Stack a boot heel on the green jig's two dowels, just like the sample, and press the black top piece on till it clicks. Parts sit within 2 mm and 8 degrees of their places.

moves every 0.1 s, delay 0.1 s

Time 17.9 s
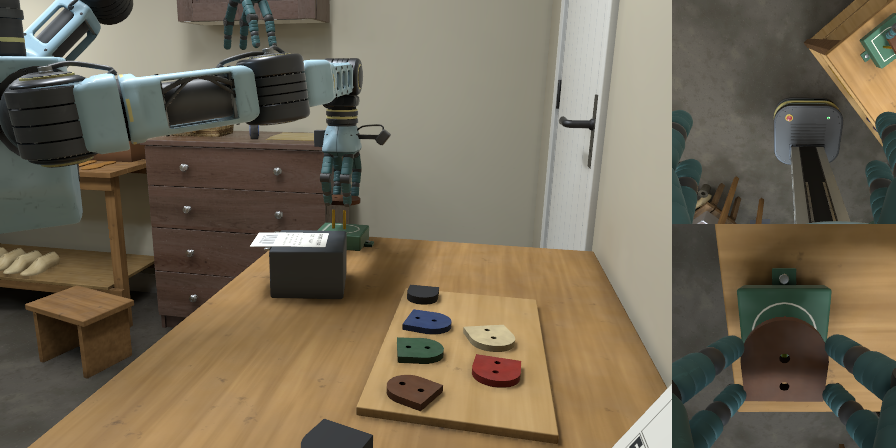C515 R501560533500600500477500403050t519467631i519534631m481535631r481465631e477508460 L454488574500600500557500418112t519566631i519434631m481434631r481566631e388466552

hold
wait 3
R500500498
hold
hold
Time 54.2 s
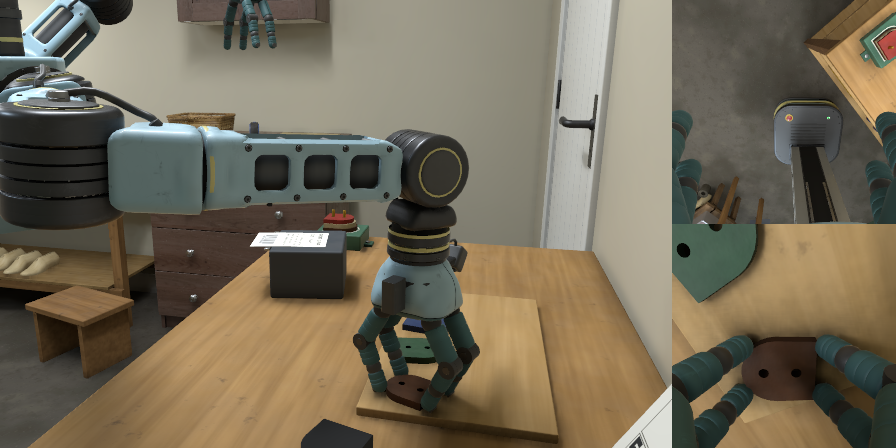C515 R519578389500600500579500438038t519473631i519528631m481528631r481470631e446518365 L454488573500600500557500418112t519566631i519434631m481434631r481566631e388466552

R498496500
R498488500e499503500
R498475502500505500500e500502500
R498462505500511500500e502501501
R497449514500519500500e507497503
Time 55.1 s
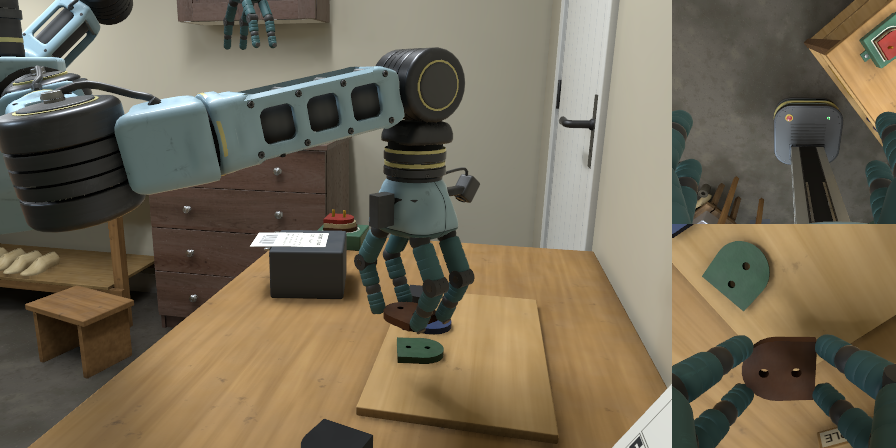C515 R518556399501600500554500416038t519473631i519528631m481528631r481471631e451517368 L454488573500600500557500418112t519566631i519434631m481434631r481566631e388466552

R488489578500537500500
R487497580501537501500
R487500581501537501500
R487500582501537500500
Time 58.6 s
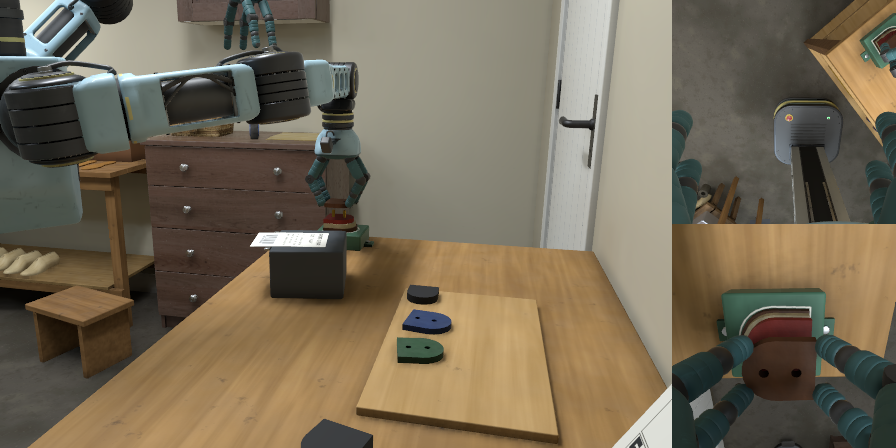C515 R499562533500600500403500525038t519473631i519528631m481528631r481471631e477507459 L454488574500600500557500418112t519566631i519434631m481434631r481566631e388465552

R499503498
R499504498
R499505498
R499505499
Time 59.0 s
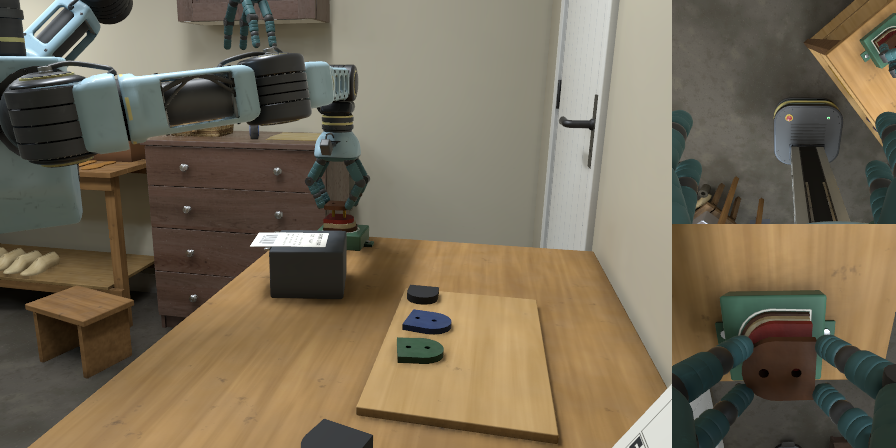C515 R499563533500600500403500525038t519473631i519528631m481528631r481471631e478508459 L454488574500600500557500418112t519566631i519434631m481434631r481566631e388465552

R499507499
R499508499
R499508499
R499507499
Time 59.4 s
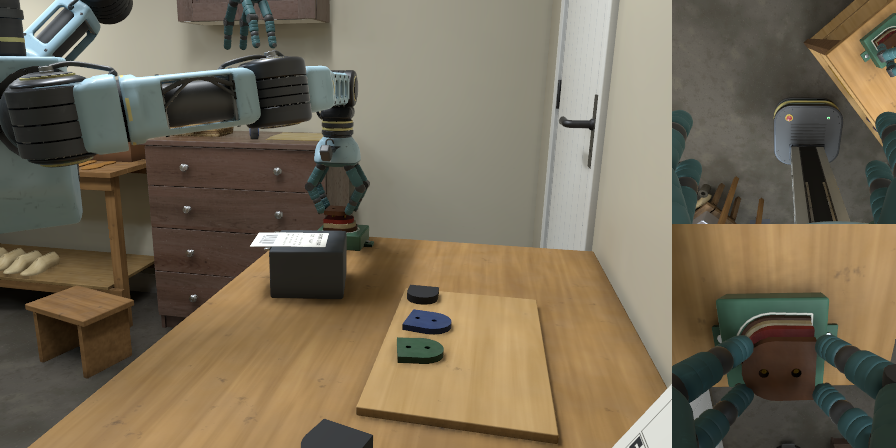C515 R499566533500600500403500525038t519473631i519528631m481528631r481471631e478509459 L454488574500600500557500418112t519566631i519434631m481434631r481566631e388465552

hold
R499502499
hold
hold
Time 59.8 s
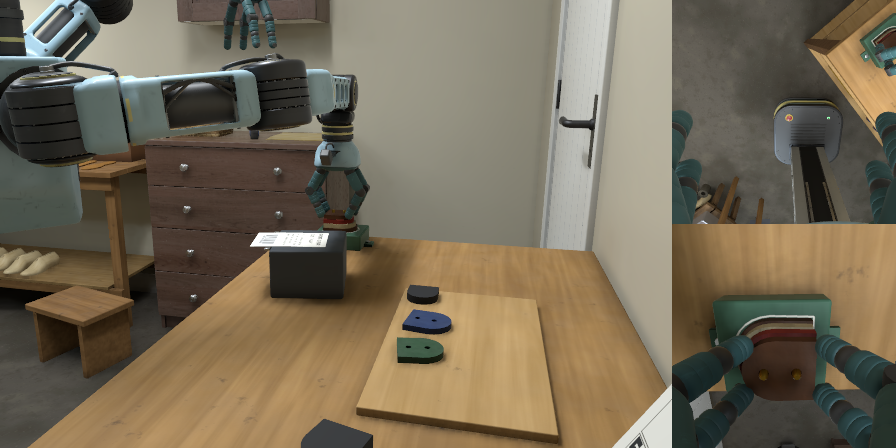C515 R499567533500600500403500525038t519473631i519528631m481528631r481471631e478510459 L454488574500600500557500418112t519566631i519434631m481434631r481566631e388465552

hold
Rt500501500i500498500m500497500r500503500
Rt501500500i500501500m500499500r500501500
Rt500498500i500502500m500502500r500498500
Rt500496500i500504500m500504500r500496500
hold
Rt500497500i500503500r500498500
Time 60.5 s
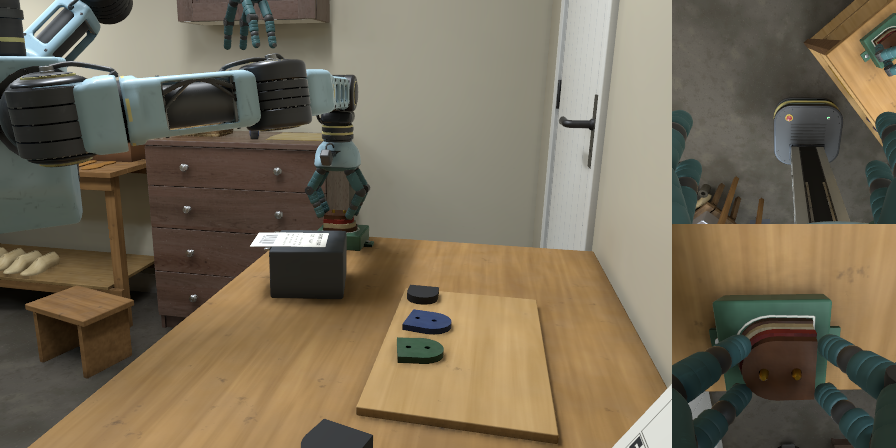C515 R499567533500600500403500525044t519470631i519530631m481530631r481468631e478510459 L454488574500600500557500418112t519566631i519434631m481434631r481566631e388465552

hold
hold
R499496499
R499490499
R500480495
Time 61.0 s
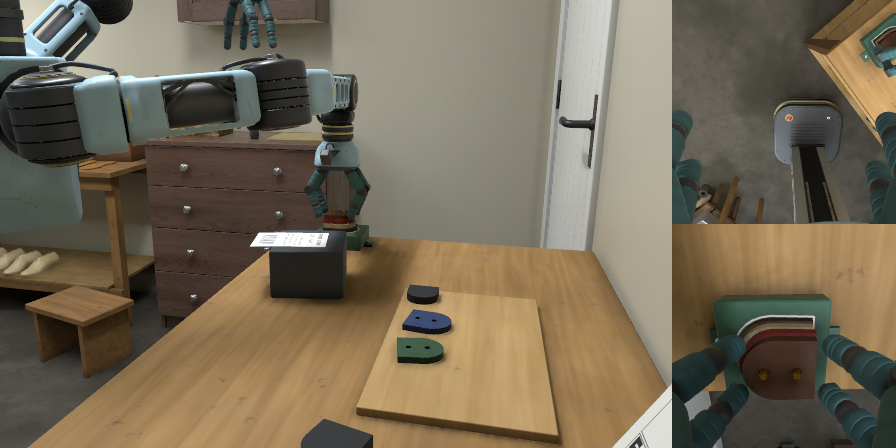C515 R499567533500600500403500525048t519468631i519532631m481532631r481467631e478509459 L454488574500600500557500418112t519566631i519434631m481434631r481566631e388465552

R503468489
R509464475
R517468455
R524479439500501500500
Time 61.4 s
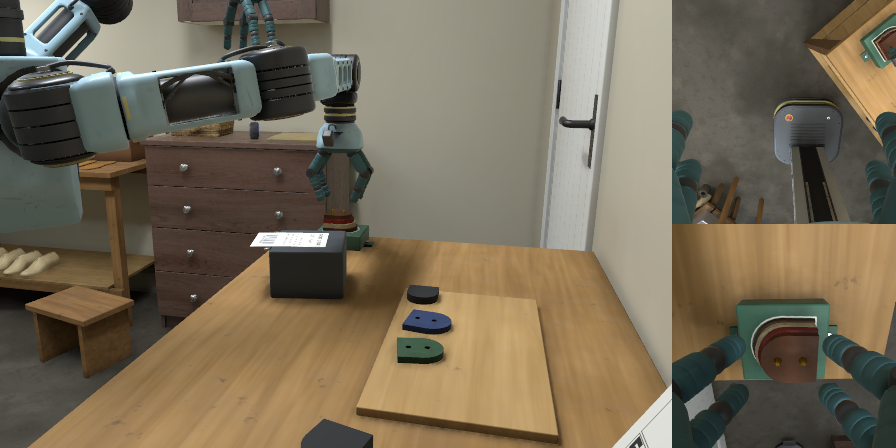C515 R502556526500600500403500525048t519468631i519532631m481532631r481467631e480504451 L454488574500600500557500418112t519566631i519434631m481434631r481566631e388465552

R528489428
R529495425e510498436
R529499423
R529500424
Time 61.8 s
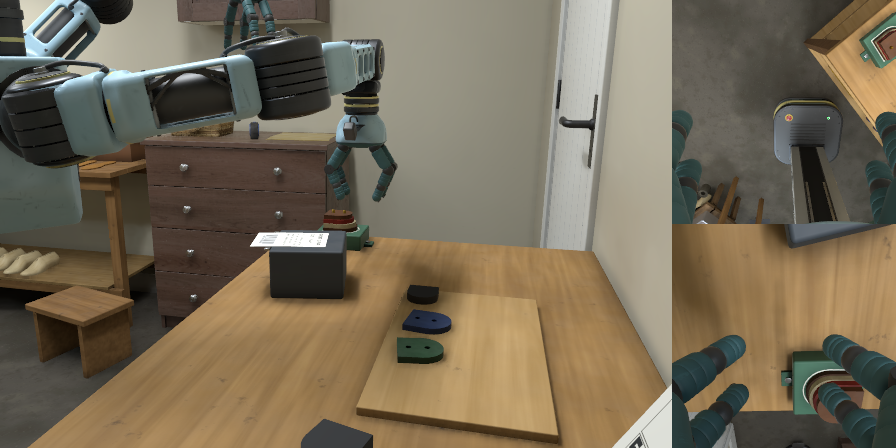C515 R512553501500600501403500526048t519468631i519532631m481532631r481467631e485503429 L454488573500600500557500418112t519566631i519434631m481434631r481566631e388466552

R529500424
R529500424
R529500423
R528508427
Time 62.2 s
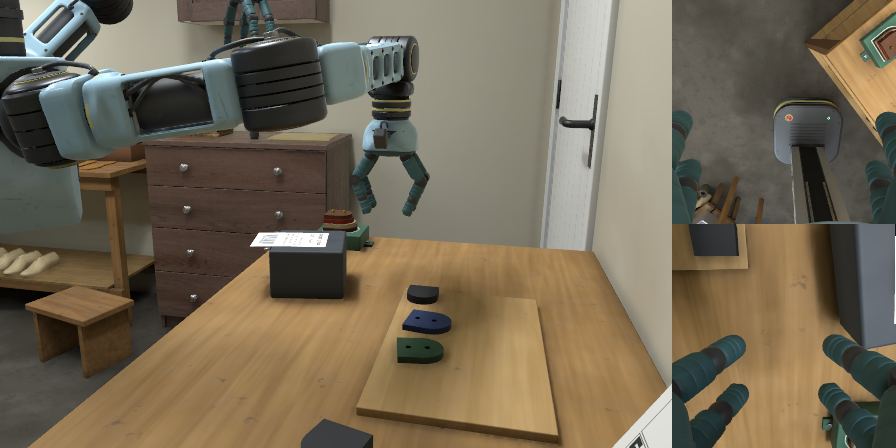C515 R523553475500600501403499526048t519468631i519532631m481532631r481467631e483505410 L454488573500600500557500418112t519566631i519434631m481434631r481566631e388466552

R525521433
R520533446498501500500
R513539463
R507535479
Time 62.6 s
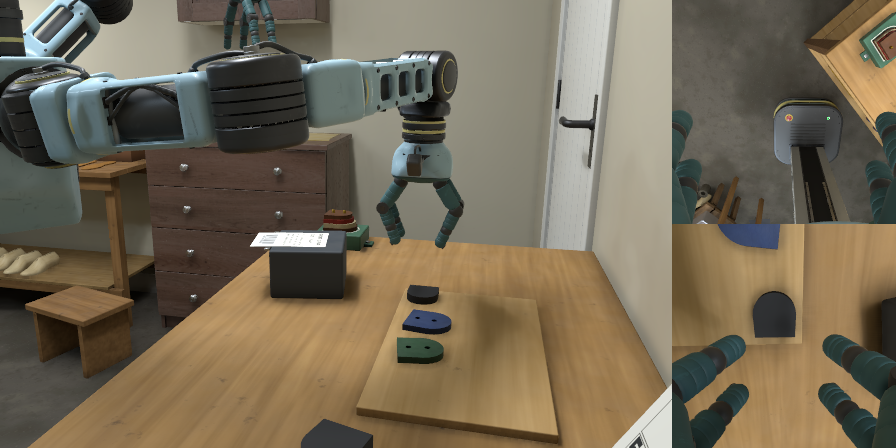C515 R530562456499600500404499527048t519468631i519532631m481532631r481467631e479510399 L454488573500600500557500418112t519566631i519434631m481434631r481566631e388466552

R502526490
R500516496500500499500
hold
hold
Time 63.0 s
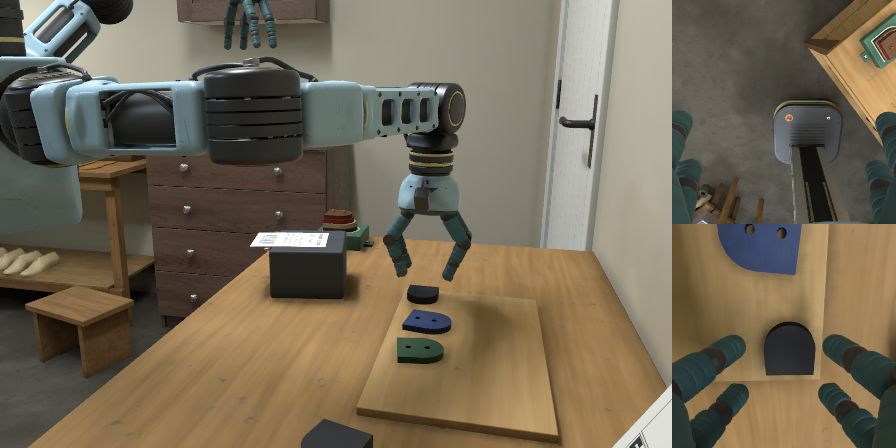C515 R531569453500600500404500527048t519468631i519532631m481532631r481467631e479512397 L454488573500600500557500418112t519566631i519434631m481434631r481566631e388466552

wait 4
R498498502
hold
hold
hold
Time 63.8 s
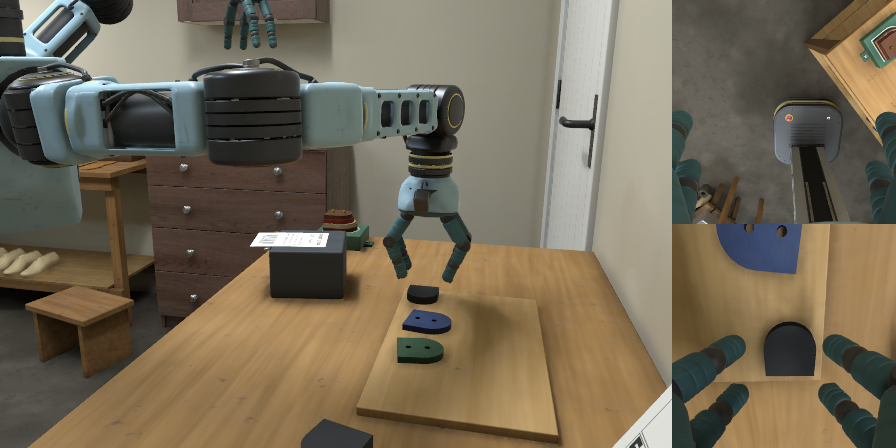C515 R531569454500600500404500527048t519468631i519532631m481532631r481467631e479512397 L454488573500600500557500418112t519566631i519434631m481434631r481566631e388466552

hold
R498503501e501496503
R497508502e500498501
R496513502
R496516502
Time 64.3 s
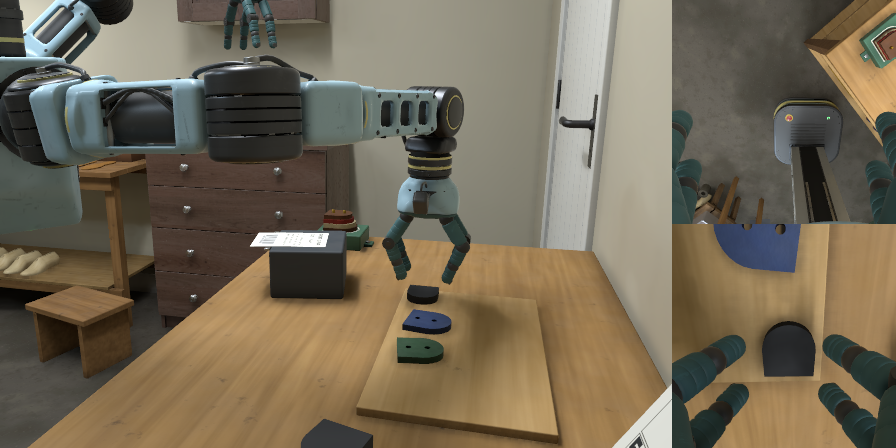C515 R531571454500600500404500527048t519468631i519532631m481532631r481467631e479512398 L454488573500600500557500418112t519566631i519434631m481434631r481566631e388466552

R497517501
R498515501
R498512500
R499508500
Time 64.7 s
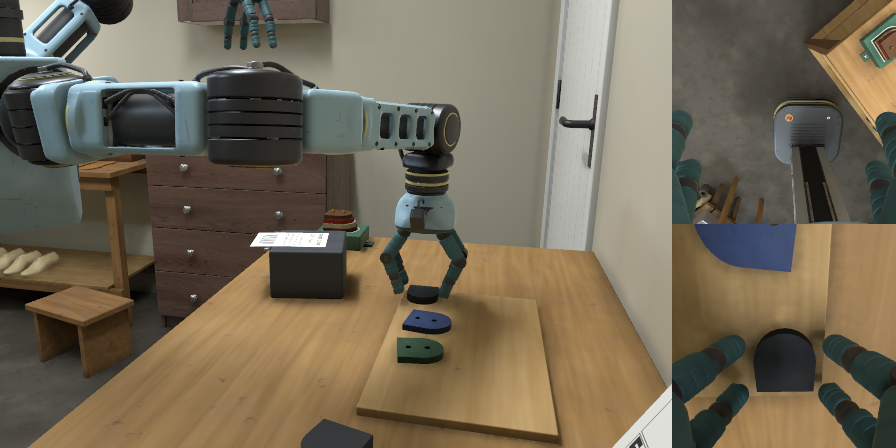C515 R530577454500600500404500527048t519468631i519532631m481532631r481467631e479513398 L454488573500600500557500418112t519566631i519434631m481434631r481566631e388466552

hold
hold
R498501500
hold
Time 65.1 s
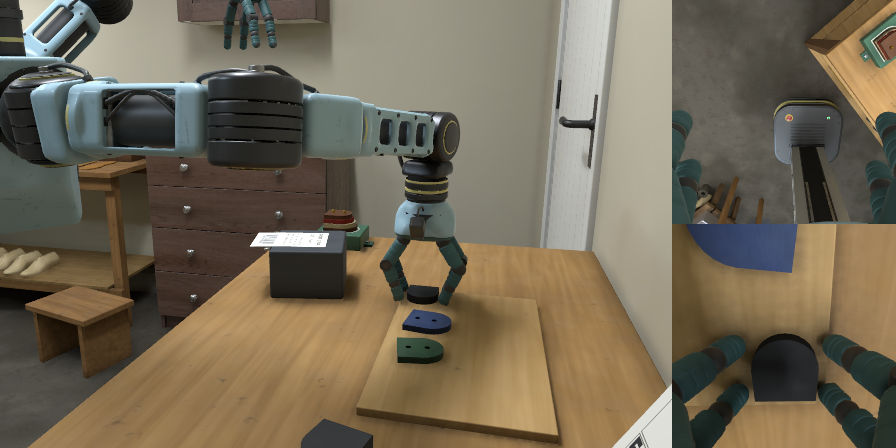C515 R530578454500600500404500527048t519468631i519532631m481532631r481467631e479513398 L454488573500600500557500418112t519566631i519434631m481434631r481566631e388466552

hold
Rt500505500i500495500m500495500r500505500
hold
Ri500495500m500495500
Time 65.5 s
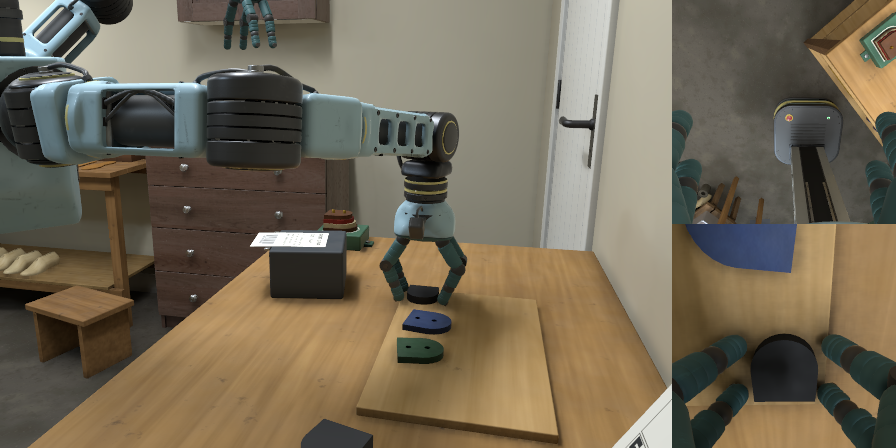C515 R530578454501600500404501527042t519471631i519530631m481529631r481468631e479513398 L454488573500600500557500418112t519566631i519434631m481434631r481566631e388466552

Rt500505500i500494500m500495500r500505500
Ri500494500m500499500r500505500
Rt500505500i500499500r500505500
Rt500505500r500505499
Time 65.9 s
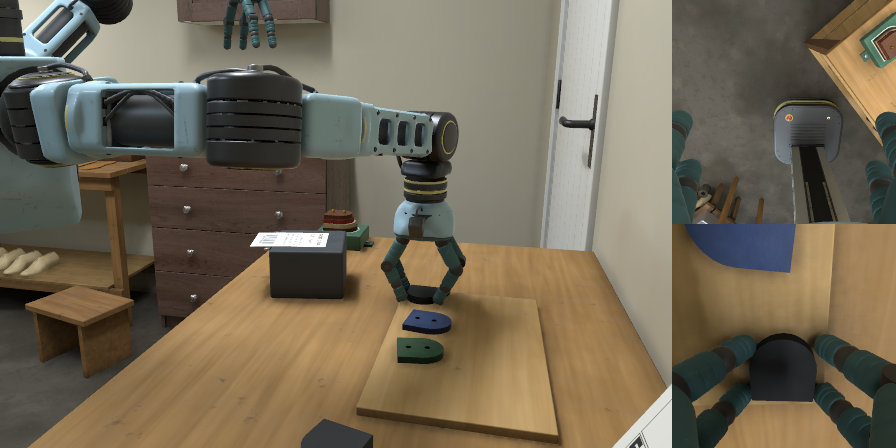C515 R530578455501600500404500527035t519476631i519527632m481528632r481470631e479513398 L454488573500600500557500418112t519566631i519434631m481434631r481566631e388466552

Rt499500500r500505499
Rr500505500
Rt500502500i500494499m500494499r500503500
Rt500504499i500493498m500493498r500505499
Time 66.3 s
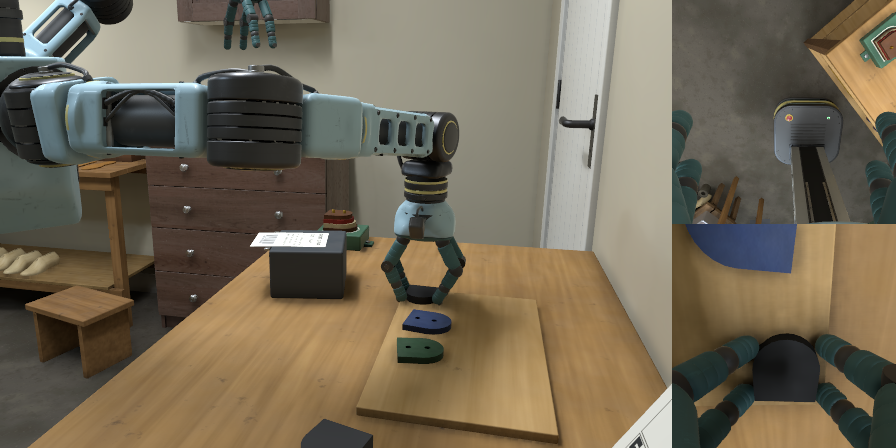C515 R530578454500600500404500527035t518477631i519528632m481529632r481472631e479513398 L454488573500600500557500418112t519566631i519434631m481434631r481566631e388466552

hold
Rm500494499
Rt500502500
hold
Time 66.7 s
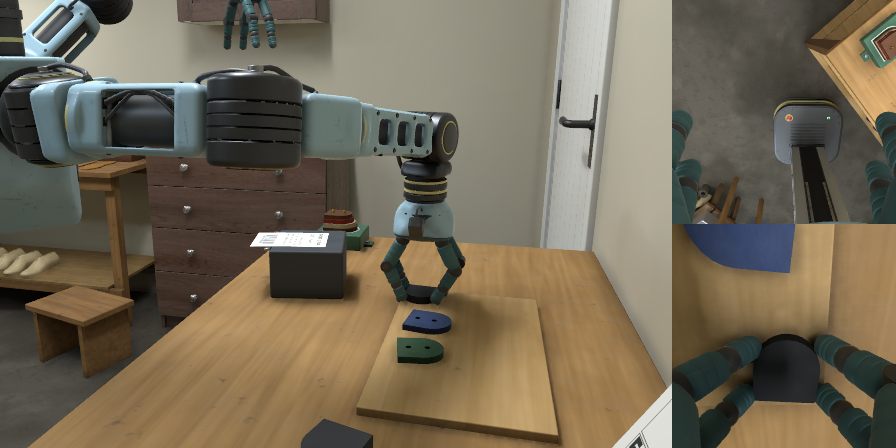C515 R530578455500600500404500527032t519478631i519527631m481528631r481473631e479513398 L454488573500600500557500418112t519566631i519434631m481434631r481566631e388466552

hold
R500495500
R499487500500499500500
R499474503500495500500
R496463508500489500500
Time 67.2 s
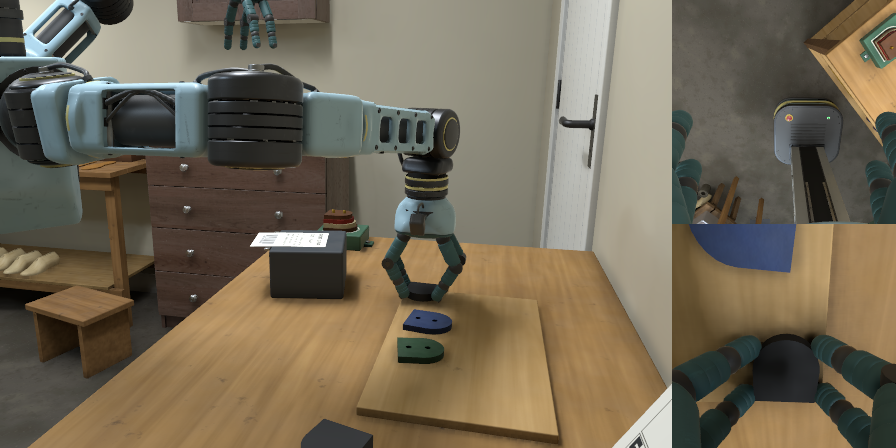C515 R530575455500600500403500525030t519478631i519525631m481528631r481473631e479513398 L455488573500600500557500418112t519566631i519434631m481434631r481566631e388466552

R490454521500481500500
R484453535500473500500i500497500
R478464552500467500500
R474478565500464500500
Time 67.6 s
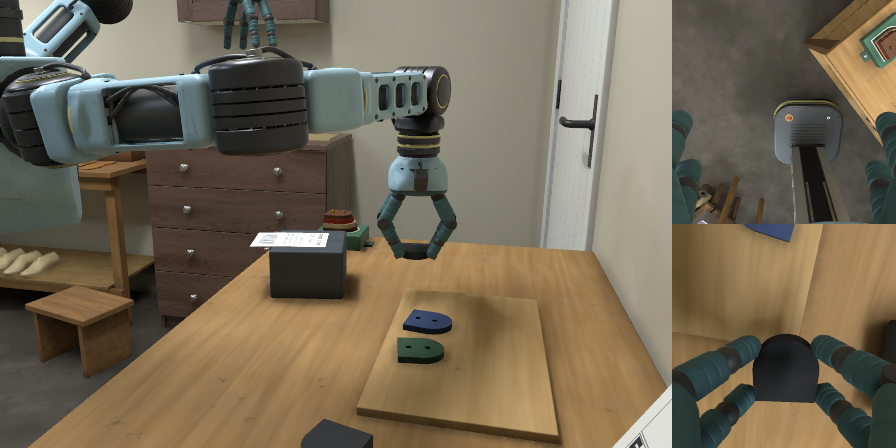C515 R526560465501600500400501498030t519478631i519525631m481528631r481473631e481509403 L454488573500600500557500418112t519566631i519434631m481434631r481566631e388466552

R471491572500463501500e513490550
R470497574500463501500
R469499575500463500500
R469499575500464500500
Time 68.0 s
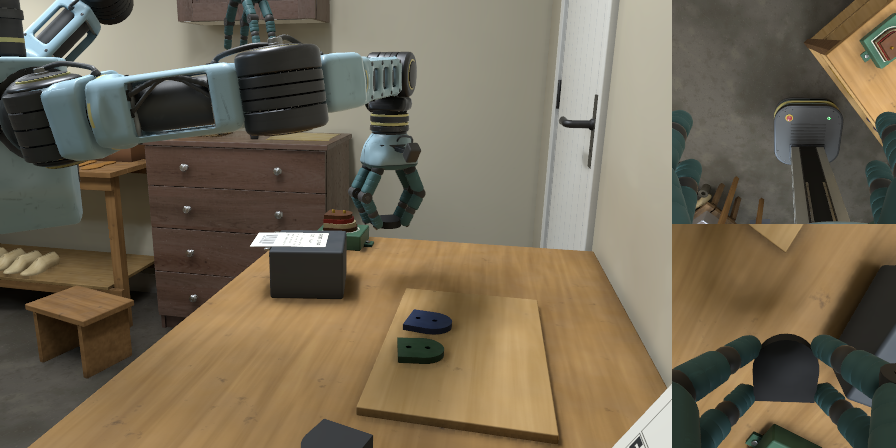C515 R517558490500600499411499455030t519478631i519525631m481528631r481473631e485506420 L454488573500600500557500418112t519566631i519434631m481434631r481566631e388466552

R469499575501464500500
R469500574501463500500
R471500571501463500500
R472500566501463499500
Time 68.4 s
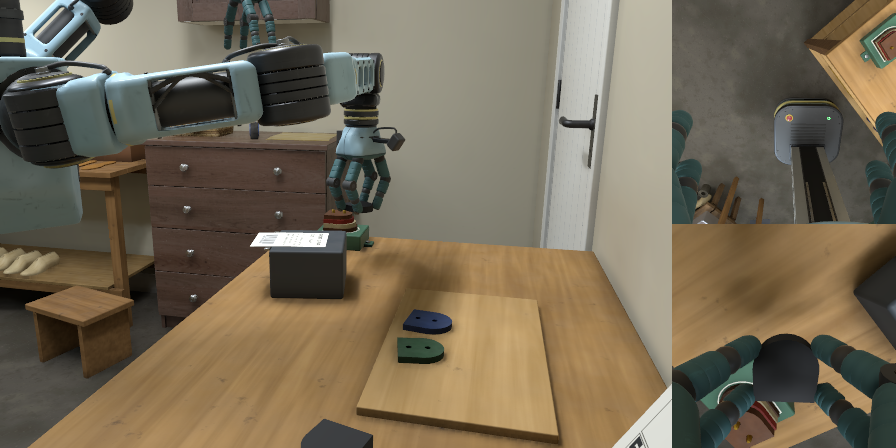C515 R507558515499600499438499422030t519478631i519525631m481528631r481473631e483506442 L454488573500600500557500418112t519566631i519434631m481434631r481566631e388466552

R477503556501465499500
R481505544501468499500
R488507529501474500500
R493508516501481500500
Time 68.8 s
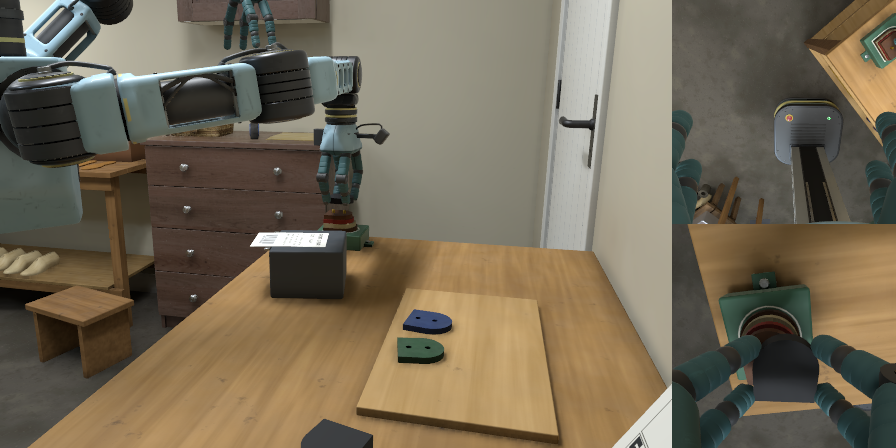C515 R500560532500600499472499404030t519478631i519525631m481528631r481473631e478507458 L454488574500600500557500418112t519566631i519434631m481434631r481566631e388466552

R497506506501489500500
R499503501
hold
hold
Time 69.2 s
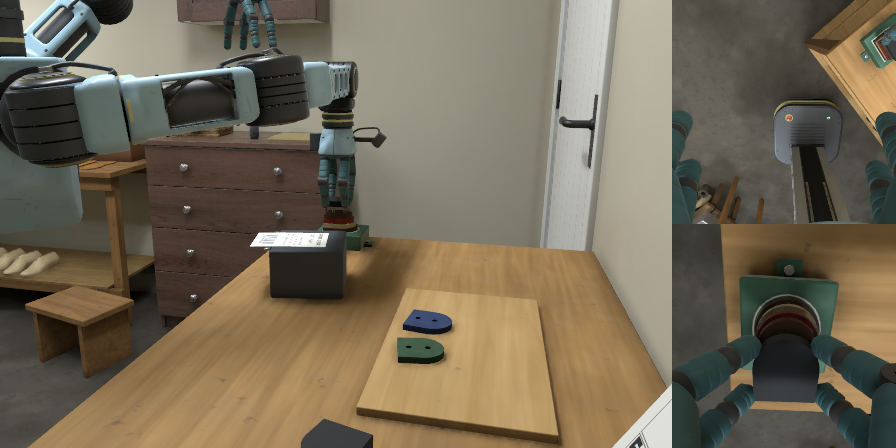C515 R500561533500600500482500402030t519478631i519525631m481528631r481473631e477508460 L454488574500600500557500418112t519566631i519434631m481434631r481566631e388466552

hold
hold
hold
R500500498
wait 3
R499500499500501500500
R498502499
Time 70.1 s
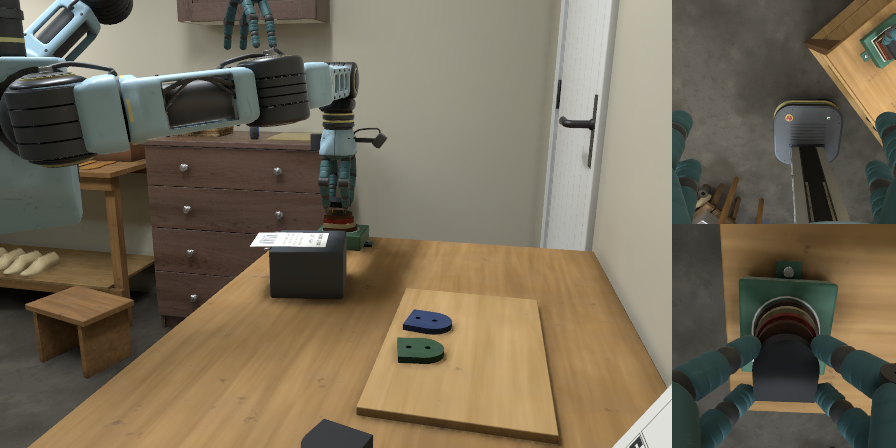C515 R500562533500600500482500402031t519478631i519525631m481528631r481473631e477508460 L454488574500600500557500418112t519566631i519434631m481434631r481566631e388466552

R498503499
R498505499500501500500
R499505499
R499506499
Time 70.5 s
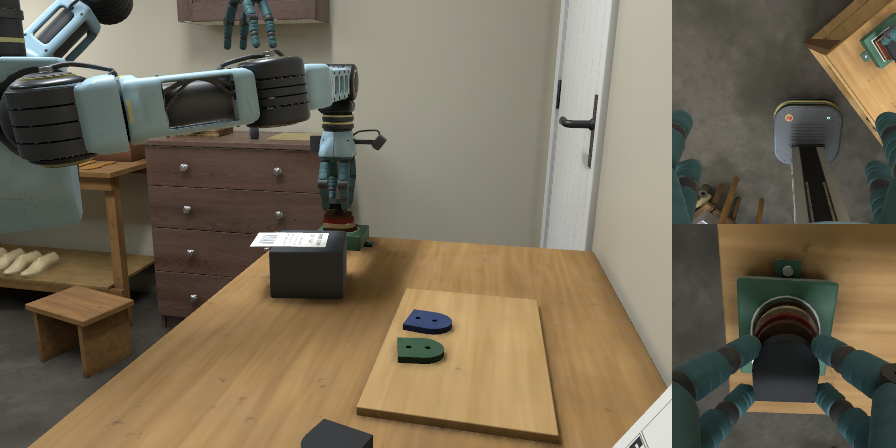C515 R500563533500600500480500402031t519478631i519525631m481528631r481473631e477509460 L454488574500600500557500418112t519566631i519434631m481434631r481566631e388466552

R499505499
R499504499
hold
hold
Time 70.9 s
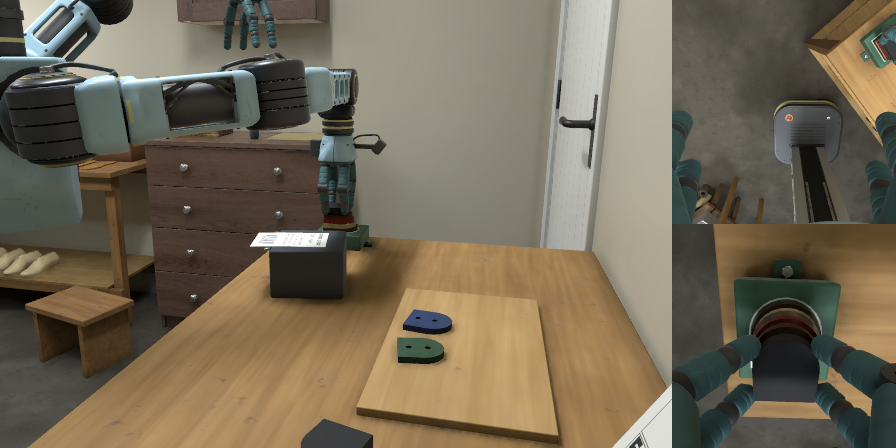C515 R500565533500600500480500402031t519478631i519525631m481528631r481473631e477510460 L454488574500600500557500418112t519566631i519434631m481434631r481566631e388466552

hold
Ri500498499m500495499r500503499
Rt500501500i500499500m500498500r500501500
Rt500499500i500501500m500501500r500499500
Rt500497500i500503500m500503500r500497500
Rt500495500i500505500m500505500r500495500
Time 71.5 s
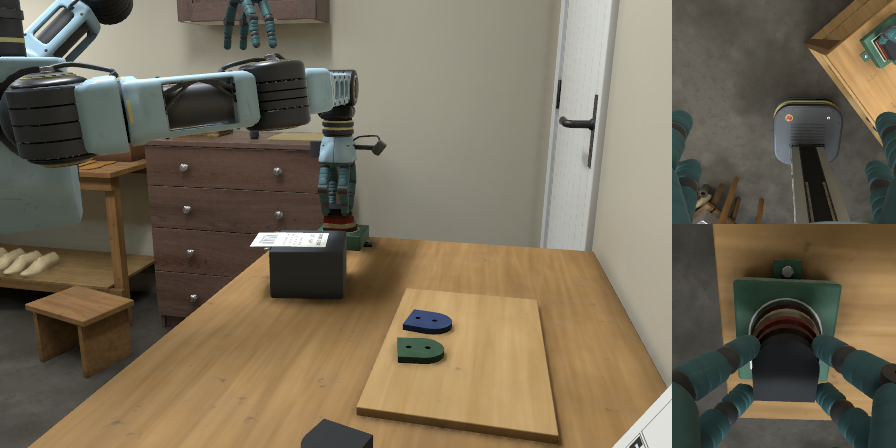C515 R500565533500600500480500402033t519477631i519526631m481529631r481471631e477510460 L454488574500600500557500418112t519566631i519434631m481434631r481566631e388466552

Rt500490500i500507500m500507500r500493500
Rt500493500i500505500m500502500r500498500
hold
Ri500501500
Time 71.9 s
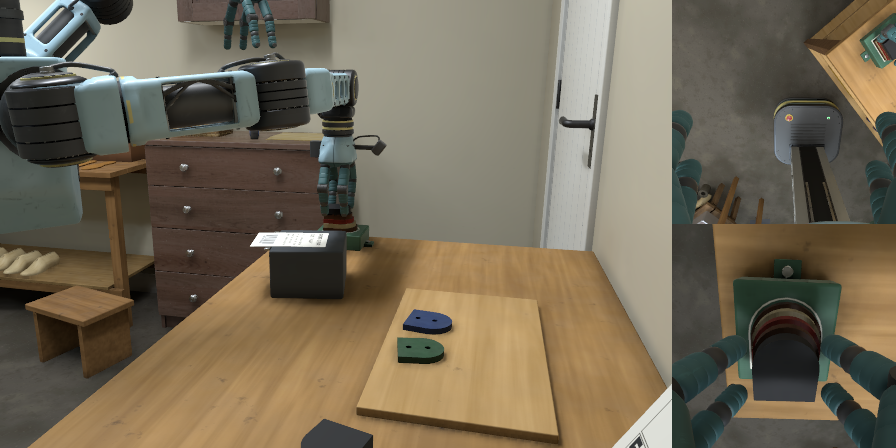C515 R500565533500600500480500402047t519468631i519532631m481533631r481467631e477510460 L454488574500600500557500418112t519566631i519434631m481434631r481566631e388466552

R499496499
R499492498
R499489498
R499487498
R499489497
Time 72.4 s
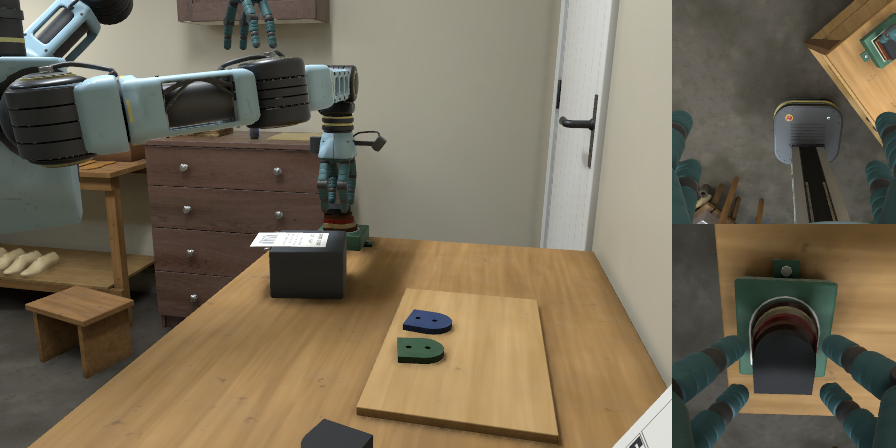C515 R500562533500600500480500402047t519468631i519532631m481533631r481467631e477508459 L454488574500600500557500418112t519566631i519434631m481434631r481566631e388466552

R499491497
hold
hold
R499499499
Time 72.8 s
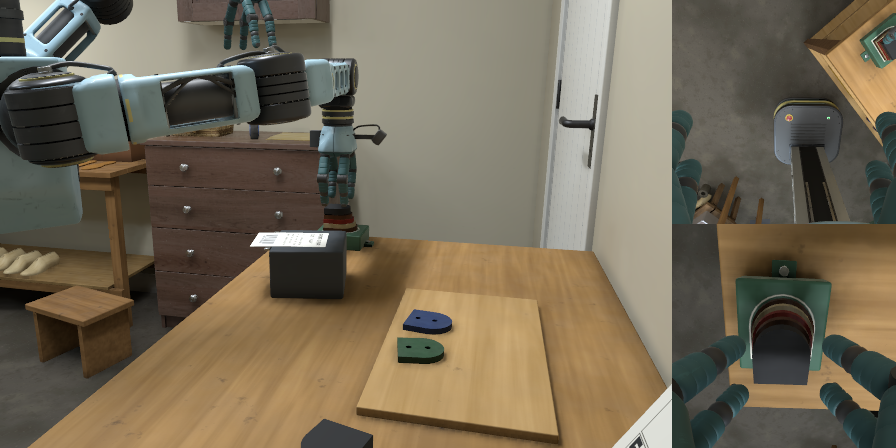C515 R500560532500600500480500402047t519468631i519532631m481533631r481467631e478507459 L454488574500600500557500418112t519566631i519434631m481434631r481566631e388466552

hold
R499499499
hold
Rt500503501i500499501m500498501r500502501
Rt500517503i500494504m500493504r500505503
Rt500537501i500486508m500486507r500513507
Rt500552492i500482507m500482507r500517508
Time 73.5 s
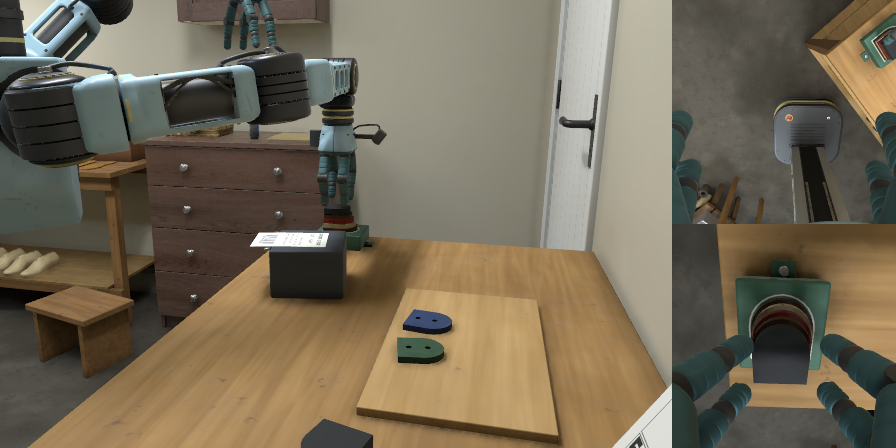C515 R500560532500600500480500402027t519485634i519528635m481528635r481472634e478507459 L454488574500600500557500418112t519566631i519434631m481434631r481566631e388466552

Rt500551483i500485504m500483504r500517506
Rr500512502
Ri500490500r500505500
Rt499510493i500492500
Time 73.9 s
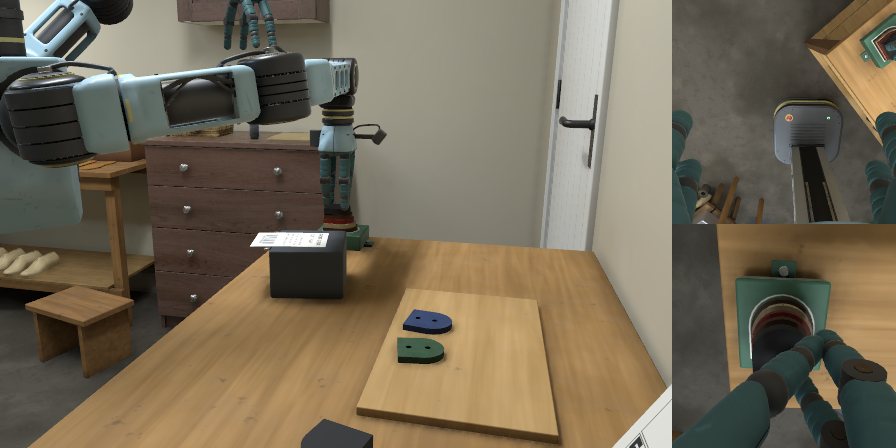C515 R500560532500600500480500402000t519520629i519530641m481512639r481487640e478507459 L454488574500600500557500418112t519566631i519434631m481434631r481566631e388466552

Rt497503496i500482495m500492494r500501495
Rt488492500i500479483m500499484r500502483
Rt485484502i500483471m500500472r500500474
Rt488484502i500489468m500506474r500498471
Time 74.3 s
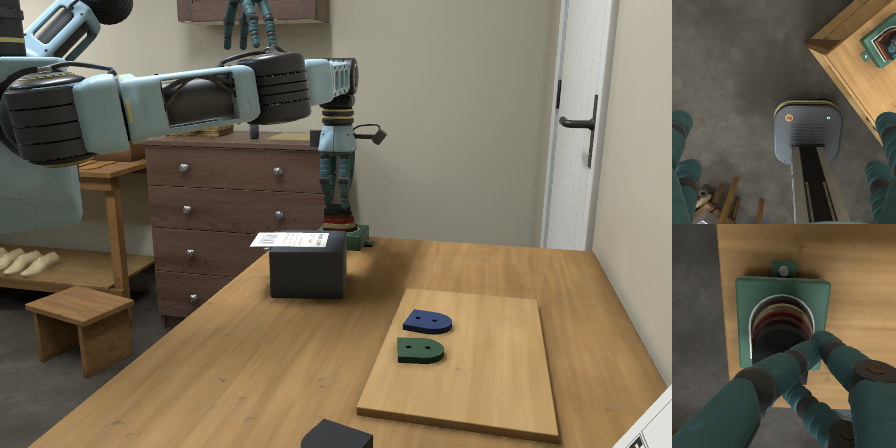C515 R500560532500600500480500402000t509511630i519519631m481507626r481490627e478507459 L454488574500600500557500418112t519566631i519434631m481434631r481566631e388466552

Rt493489501i500496479
Rt496493500i500500488
Rt498498500i500501495m500503497r500499495
Rt499499501i500500497m500502497
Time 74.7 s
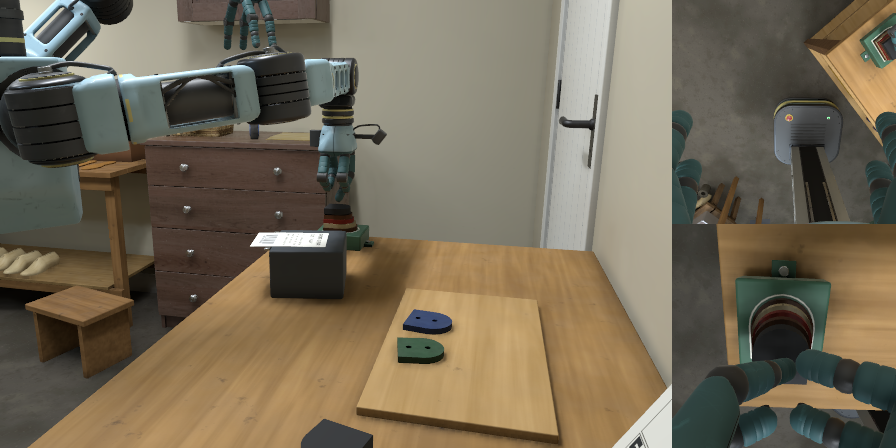C515 R500560532500600500480500402000t502499631i519514608m481512609r481488607e478507459 L454488574500600500557500418112t519566631i519434631m481434631r481566631e388466552

R499501499i500500498m500501497
R499504499i500499498
R499506499
R499507499t500501500i500499499m500500499
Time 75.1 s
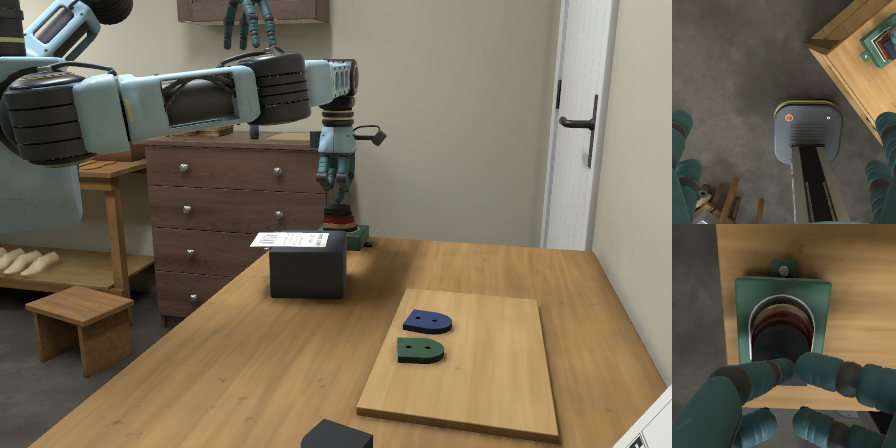C515 R500561532500600500480500402000t501499632i519513606m481513606r481488606e478508459 L454488574500600500557500418112t519566631i519434631m481434631r481566631e388466552

R499507499
R499507499
R499509499
R499510499500500500500
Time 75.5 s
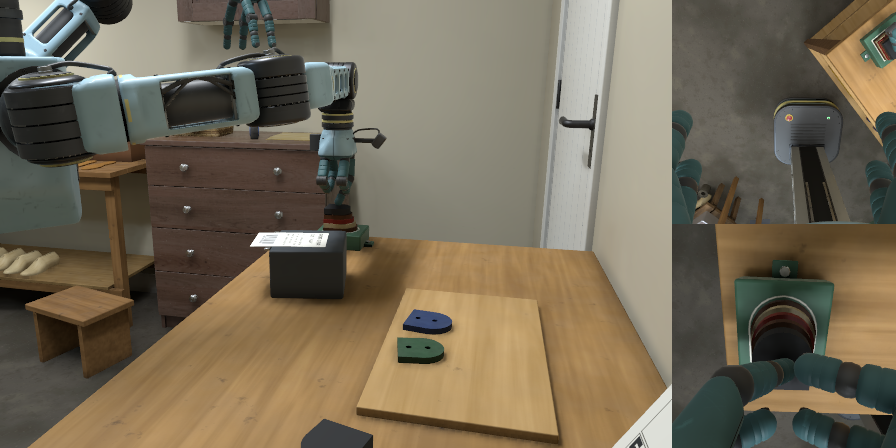C515 R500562533500600500480500402000t501501632i519513606m481513605r481488606e478508459 L454488574500600500557500418112t519566631i519434631m481434631r481566631e388466552

R499511498
hold
hold
hold
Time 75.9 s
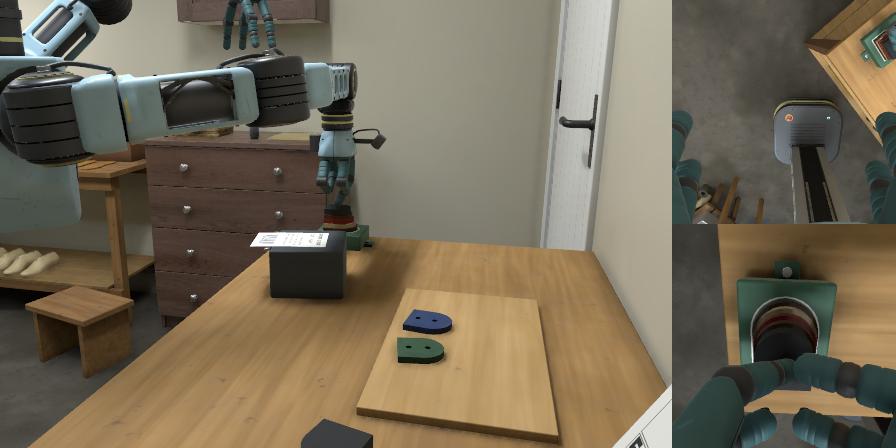C515 R500562533501600501480501402000t501502631i519513606m481513605r481488606e478508459 L454488574500600500557500418112t519566631i519434631m481434631r481566631e388466552

R499512497
R499514497
R499515497
R499516497
Rt499498502
hold
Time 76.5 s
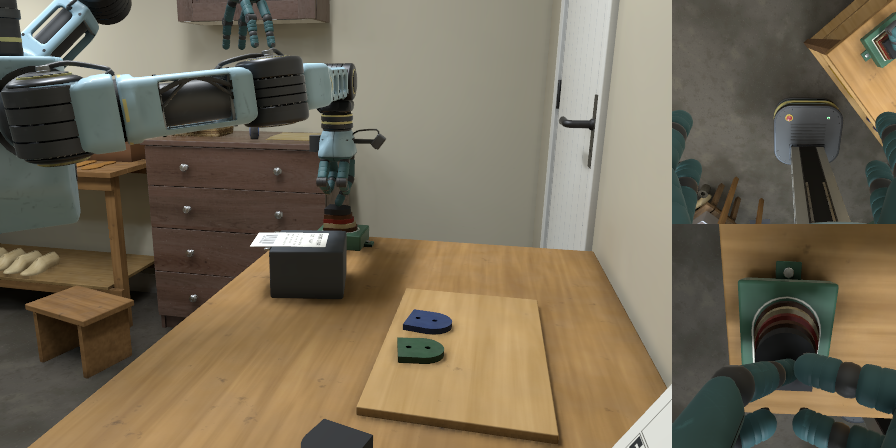C515 R500562533501600501480502402000t501503631i519513606m481513605r481488606e478509459 L454488574500600500557500418112t519566631i519434631m481434631r481566631e388466552

Rt500495502
Rt500496502
Rt500493503
Rt500495502
R498514497t500494502
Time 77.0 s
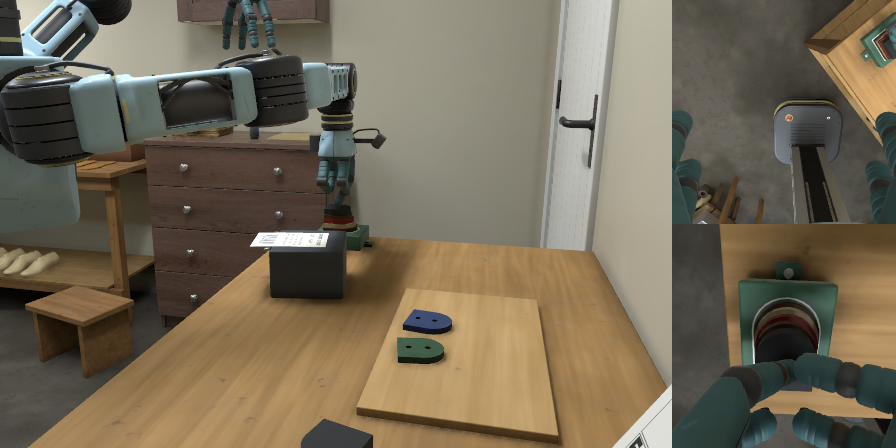C515 R500562533501600501480501402000t501503632i519513606m481513605r481488606e478509459 L454488573500600500557500418112t519566631i519434631m481434631r481566631e388466552

R498508497t501497501
R498497497t500494502
R499482497t500494502
R502463497
R507445497t501500500
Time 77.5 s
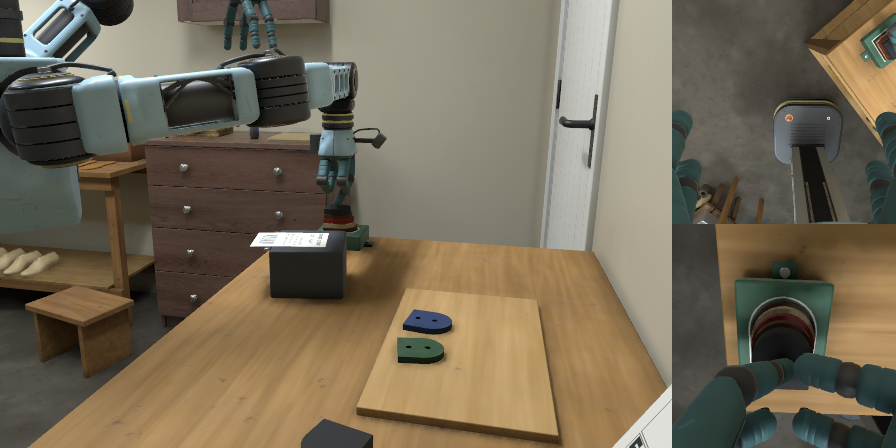C515 R500559532500600500480500402000t501497634i519513606m481513605r481488606e477506459 L455488574500600500557500418112t519566631i519434631m481434631r481566631e388466552

R513444496t500503499
R519454495
R521470494t500502499
R518484495
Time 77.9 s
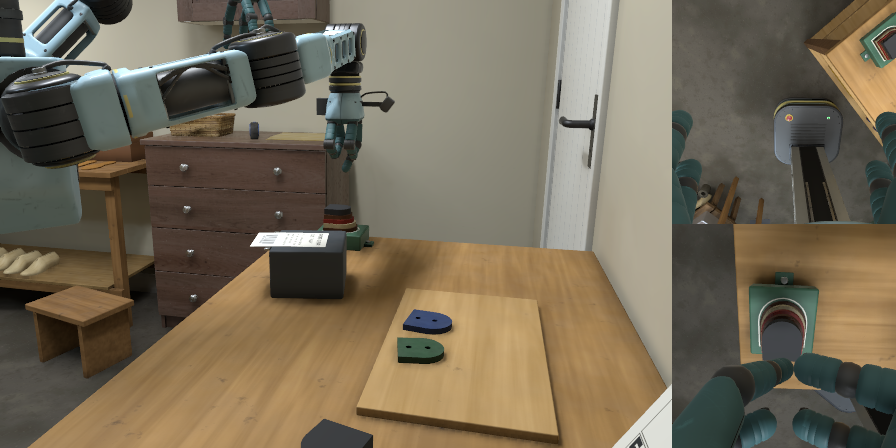C515 R505542531500600500480500402000t501499633i519513606m481513605r481488606e474499463 L454488573500600500557500418112t519566631i519434631m481434631r481566631e388466552

R512493496
hold
hold
hold
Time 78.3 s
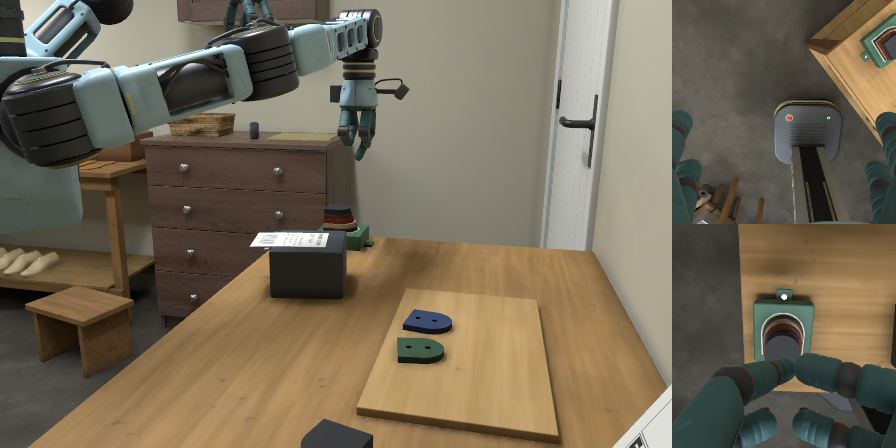C515 R509539530500600500480500402000t501500632i519513606m481513605r481488606e472499464 L454488574500600500557500418112t519566631i519434631m481434631r481566631e388466552

hold
hold
hold
R498501499
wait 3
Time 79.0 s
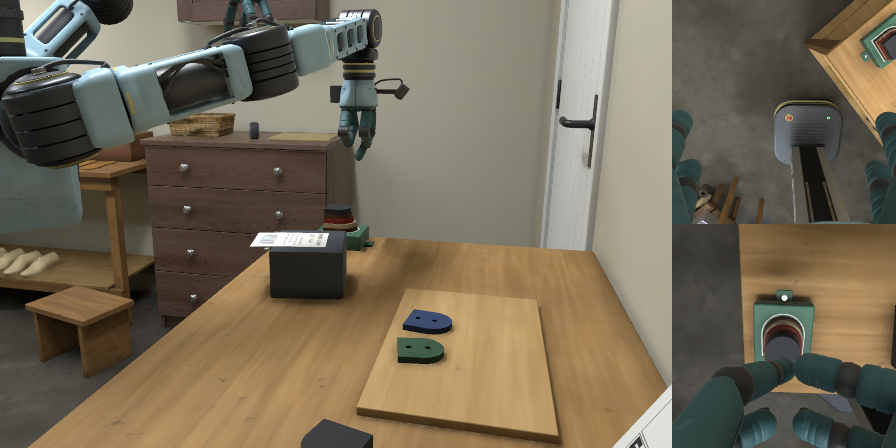C515 R509539531500600500480500402000t501500632i519513606m481513605r481488606e473499464 L454488574500600500557500418112t519566631i519434631m481434631r481566631e388466552

Rr500499500
Rt502491503i500505508m500505508r500494508
Rt507470506i500521521m500521521r500478521
Rt511450503i500541525m500541525r500459525
Rt513451498i500546517m500547517r500454517
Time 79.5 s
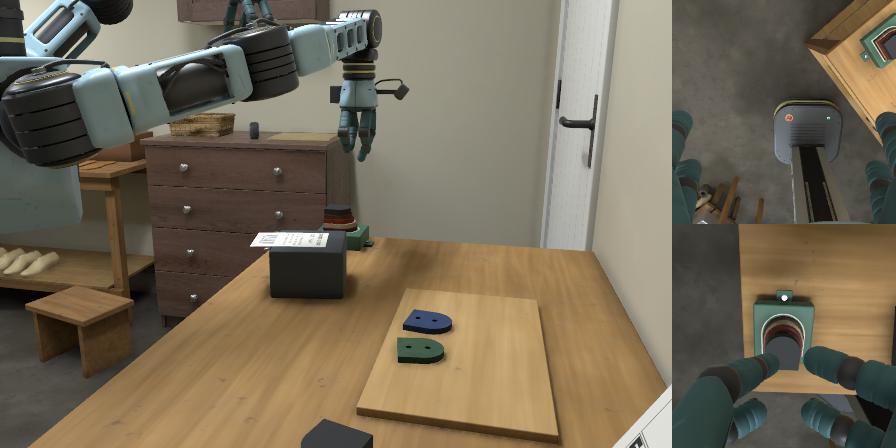C515 R509539531500600500480500402042t508472638i519531625m481530625r481469625e473499464 L454488574500600500557500418112t519566631i519434631m481434631r481566631e388466552

Rt509464494
Rt505479494i500519500m500519500r500481500
Rt504490496
hold
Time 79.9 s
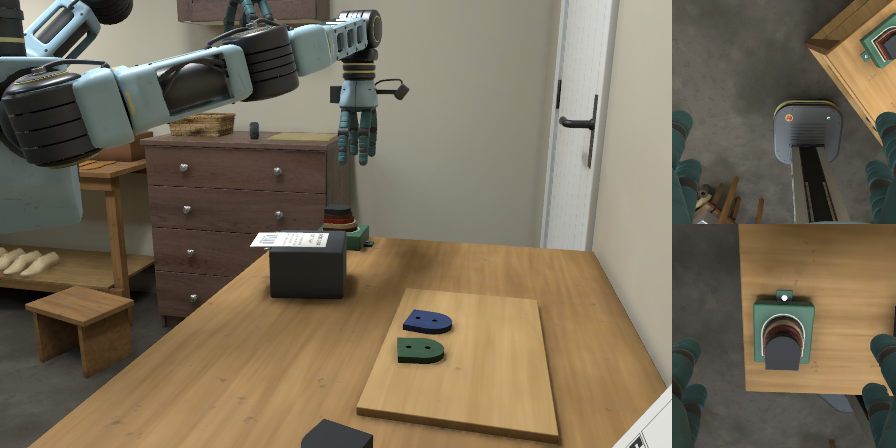C515 R509539531500600500480500402111t517435632i519565631m481565631r481435631e473499464 L454488574500600500557500418112t519566631i519434631m481434631r481566631e388466552

hold
hold
hold
hold
